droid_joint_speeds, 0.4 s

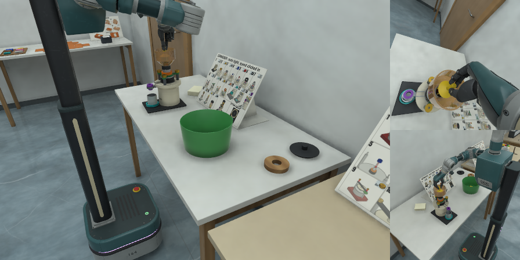R joints 70 19 -85 114 52 -66 37, 409 156 1065, -2 -1 -100, 50 87 -2, 5, tips 15 35 124, 24 56 125, 7 55 125, -11 43 56, -22 42 51. Torso joints 845. Base. Camera -53 -1187 1333, 37 80 -48, 90 -44 -4

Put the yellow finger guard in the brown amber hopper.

[-0.05, 0.01, -0.04, -0.02, -0.06, 0.05, 0.00, 1.00, 0.000, 0.000, 0.000, 0.000, 0.000, 0.000, 0.000, 0.000, 0.000, 0.000, 0.000, 0.000, 0.000, 0.000, 0.000, 0.000, 0.000, 0.000, 0.000]
